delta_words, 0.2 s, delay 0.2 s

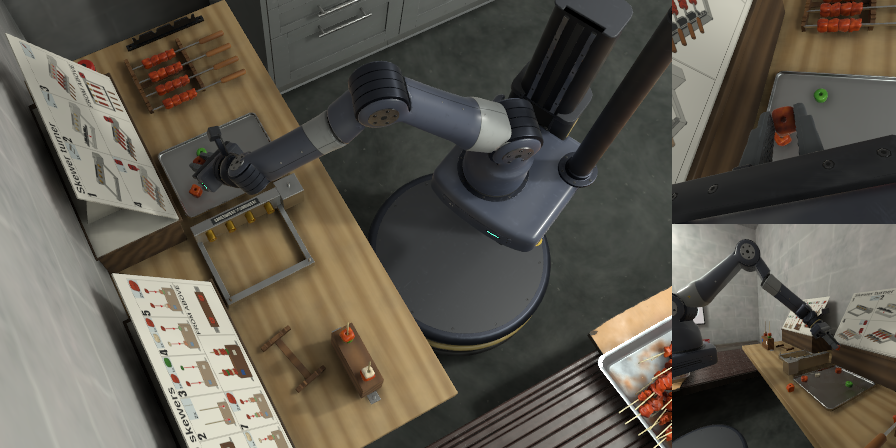R -286 1480 778, -59 67 46, 62 0 79, 24. Base. Camera 1621, 1 92 39, 100 -2 0

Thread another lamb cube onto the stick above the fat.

R right 64 up 41 near 70 ccw 12 close 6 B500500500
